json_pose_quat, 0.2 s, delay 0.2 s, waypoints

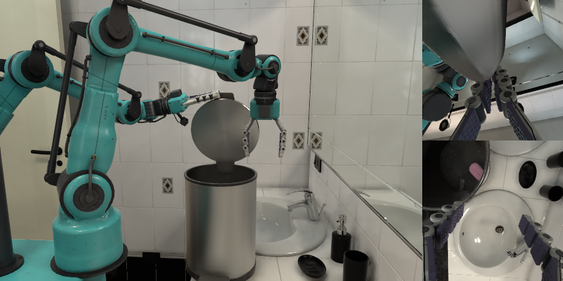R 333 -604 439, 11 -1 -99, -10 -100 0, 87. L 498 -442 606, -13 -97 22, 97 -8 22, 4. Camera -649 -529 659, 98 9 -18, 9 -100 -1
{"right": {"position": [0.333, -0.604, 0.439], "rotation": [0.003, 0.997, -0.050, 0.053], "gripper": 0.087}, "left": {"position": [0.498, -0.442, 0.606], "rotation": [0.579, 0.513, 0.354, -0.525], "gripper": 0.004}}

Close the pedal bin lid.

{"right": {"position": [0.297, -0.674, 0.451], "rotation": [0.002, 0.998, -0.042, 0.050], "gripper": 0.090}, "left": {"position": [0.409, -0.434, 0.569], "rotation": [0.639, 0.595, 0.231, -0.429], "gripper": 0.000}}
